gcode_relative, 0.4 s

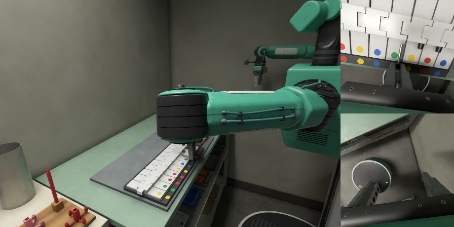R 360 -450 268, 0 0 -100, 0 -100 0, 110. L 441 279 46, 0 0 -100, 17 -98 0, 9. Base. Camera 84 869 465, 59 -75 -30, -79 -61 -4

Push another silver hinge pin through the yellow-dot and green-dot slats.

T1 G91 G1 X0.3 Y-0.7 Z-0.4
T2 G91 G1 X0.6 Y-0.1 Z-1.6 A0.0 B0.0 C0.0 S0.4
